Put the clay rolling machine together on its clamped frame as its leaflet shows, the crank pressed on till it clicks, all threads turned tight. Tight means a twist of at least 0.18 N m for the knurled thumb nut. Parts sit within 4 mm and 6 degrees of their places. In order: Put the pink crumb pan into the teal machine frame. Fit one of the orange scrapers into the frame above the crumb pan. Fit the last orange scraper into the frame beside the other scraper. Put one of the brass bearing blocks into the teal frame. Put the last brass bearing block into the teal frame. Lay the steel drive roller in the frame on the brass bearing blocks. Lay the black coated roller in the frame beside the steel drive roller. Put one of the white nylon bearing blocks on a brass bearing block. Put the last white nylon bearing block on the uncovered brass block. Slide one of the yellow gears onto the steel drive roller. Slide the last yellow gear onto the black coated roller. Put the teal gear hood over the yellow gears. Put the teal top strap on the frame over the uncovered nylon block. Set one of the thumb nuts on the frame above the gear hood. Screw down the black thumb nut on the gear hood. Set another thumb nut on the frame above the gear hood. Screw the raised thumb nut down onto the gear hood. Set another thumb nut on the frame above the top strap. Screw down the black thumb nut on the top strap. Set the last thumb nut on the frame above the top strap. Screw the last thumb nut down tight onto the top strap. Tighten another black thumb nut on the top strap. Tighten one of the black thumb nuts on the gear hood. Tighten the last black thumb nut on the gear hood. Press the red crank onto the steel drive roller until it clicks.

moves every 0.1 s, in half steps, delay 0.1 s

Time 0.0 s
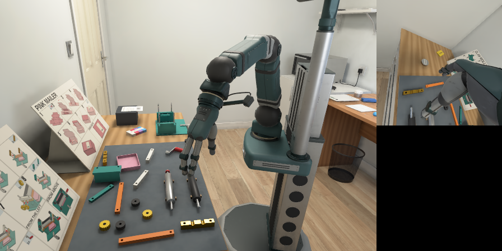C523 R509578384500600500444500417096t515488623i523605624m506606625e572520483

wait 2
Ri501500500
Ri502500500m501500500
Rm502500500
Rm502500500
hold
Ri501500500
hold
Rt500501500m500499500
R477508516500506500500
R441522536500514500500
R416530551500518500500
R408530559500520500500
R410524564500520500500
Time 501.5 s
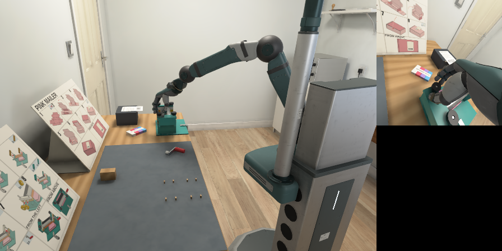C523 R467599529479596480429500570034t515522624i524571625m506571625e576520488

R497498496519472491500
R497498496522470490500
R497498496522470490500
R499500497522470490500
R499500497522470490500
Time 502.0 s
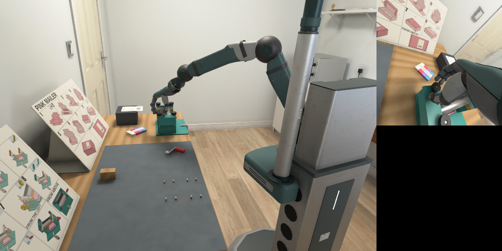C523 R466599529491599494414495550034t515522624i524571625m506571625e575521488

R497500496519470491500
R498500495519472491500
R500500496521470492500
R500500496521470492500
R500500496522470490500
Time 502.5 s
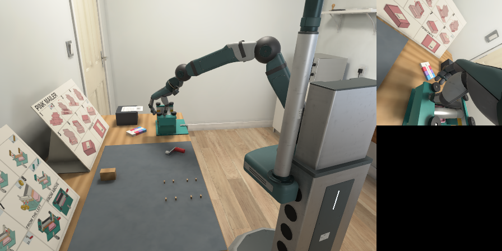C523 R466599529498599514402495521034t515522624i524571625m506571625e574521488

R500502496520470490500
R499500497519474491500
R499500497512484497500
R499500497504494500500
hold
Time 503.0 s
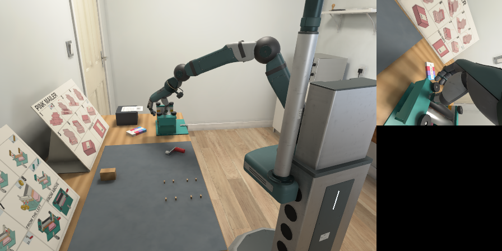C523 R466599529500596529400500500034t515522624i524571625m506571625e574521487

R500500500t500506500i500494500m500494500
Rt500504500i500498500m500498500
Rt501517496i499492498m500492497
Rt500504500i500495500m500495500
Rt500502500
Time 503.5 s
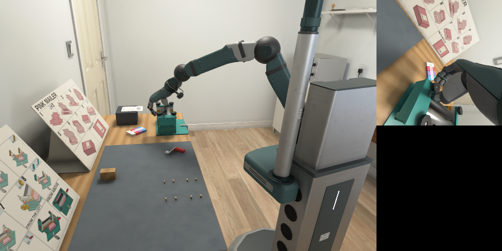C523 R466599529500596529400500500024t515528624i524567625m506567625e574521487

Rt500502500i500501500m500500501
Rt502520493i499493497m500493496
Rt504534485i498486494m499486492
R500500500498502499500t505537482i498483494m499483492
R499498502491512500500t505537482i497482494m499482492
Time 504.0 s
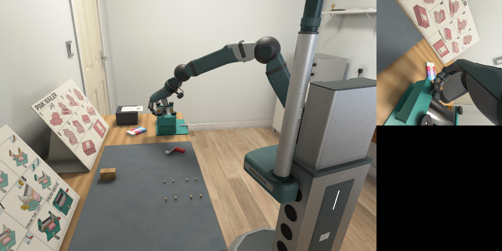C523 R466600529500596529400500500016t515532623i524563624m506564624e574521487

R498498504481524502500
R497498505479530503500
R499498506479530503500
R499498506478532505500
R500498509478532505500
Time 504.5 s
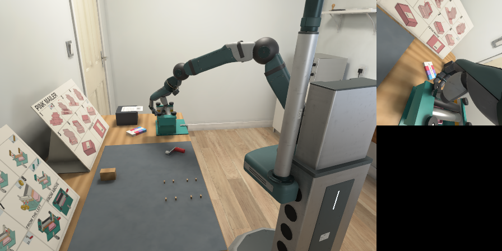C523 R466600528502600510403500525015t512532623i524561624m504563624e573522488

R501498507479532508500
R501498507479532508500t509535483i497485494m501484493
R503498508480532510500t510534483i497486494m501485493
R503500508480532510500t510533484
R504500506481532513500t510533485m500485494
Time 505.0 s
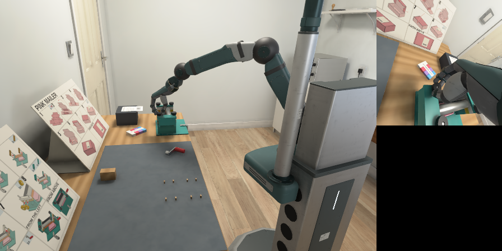C523 R466599529496600493413500549015t512532623i524562625m506563624e573522489

R504500506481532513500
R504500506481532513500t512534484i497484494
R505500504482528514500
R503500504489518510500
Rt513533485i498484494
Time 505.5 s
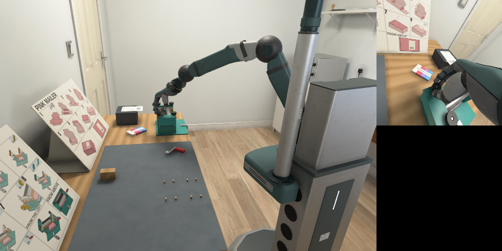C523 R466599529480596479429500570016t511532623i523563625m507564624e576520489

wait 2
Rt507517494i498492497m499492497
Rt499500500i499500500m500499500
Rt500498500i499502500m500502500
Rt500496500i500504500m500504500
Rt502491500i500508500m500508500
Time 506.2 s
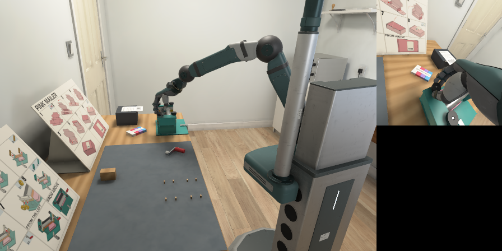C523 R466599529480596479429500571020t510530623i523564625m507565624e576520489

Rt504491500i500509500m500509500
Rt504494501i500505500m500504501
Rt503498501i501501500
Rt502501501
hold
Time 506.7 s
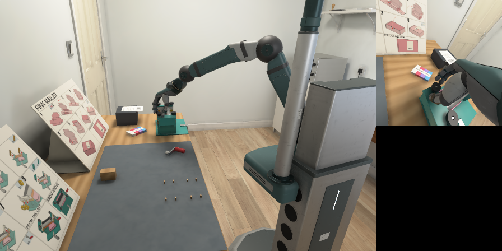C523 R466599529480596479430500571035t515522624i524571625m507572625e576520489

hold
hold
R501500498509488495500
R499500497517476492500
R497498496521470492500
R497498496522470490500
